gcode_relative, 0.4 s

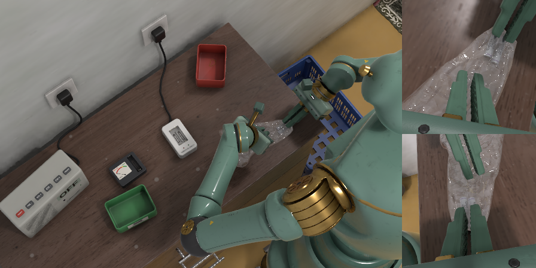R 344 7 786, 7 79 -61, 100 -8 0, 6. L 365 84 779, 7 -57 -82, -99 -13 0, 7. Camera -104 618 2502, 31 -21 -93, -61 -79 -2

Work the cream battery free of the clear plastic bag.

T1 G91 G1 X0.0 Y0.0 Z0.0 A0.0 B0.0 C0.0 S8.1
T2 G91 G1 X2.0 Y4.1 Z0.0 A0.5 B0.0 C5.0 S8.4
